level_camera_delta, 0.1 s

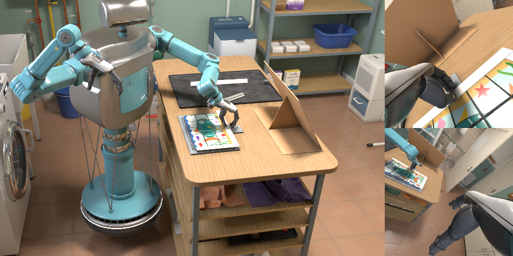R -304 688 1405, 0 100 0, 98 0 -20, 96, tips 15 -12 123, 21 106 124, 4 106 125. L 185 1015 1719, 0 100 0, -98 0 -19, 15, tips 15 -35 123, 24 -65 125, 7 -65 125. Base. Camera 1050, 1 52 86, 100 -2 0

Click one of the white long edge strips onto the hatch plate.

R501500500t500500500i500500500m500500500 L497497500501500500530t502523501i499495500m500494500
